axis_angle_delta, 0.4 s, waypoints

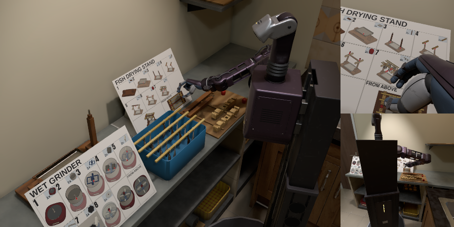R 432 -373 126, 61 27 -74, 75 -52 42, 25, tips 13 21 104, 20 58 105, 5 58 106, -8 34 55, -18 33 50. Base. Camera 151 1041 1079, 19 -78 -60, -97 -24 1

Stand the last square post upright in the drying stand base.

position: -11.9 -10.9 -3.3; rotation: 0.41 0.88 0.25 24.9; gripper: 2.5; thumb: 0.0 0.0 0.0; index: 0.1 0.0 0.0; ring: 0.0 0.0 -0.1; little: 0.0 0.0 0.0
base: 0.0 0.0 0.0
